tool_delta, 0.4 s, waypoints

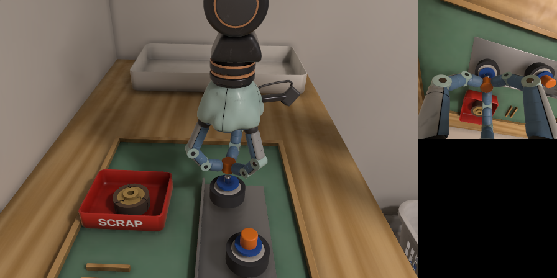R 34 330 432, 1 100 0, -28 1 -96, 18, tips 0 -18 132, 14 8 133, -15 8 132. Base. Camera 422, 0 54 84, 100 -1 0

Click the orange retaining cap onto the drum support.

R500500517500500500485t500501499i497498498m502499499
